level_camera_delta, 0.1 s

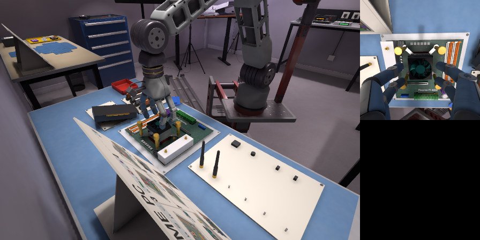R -74 343 488, 2 100 -1, -69 2 72, 66, tips 18 -41 146, 18 41 146, -18 41 146, -18 -41 146. Base. Camera 439, 0 59 81, 100 1 0

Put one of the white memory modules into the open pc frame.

R499499502500500500498t500502500i500498500m500498500r500502500 B500500500
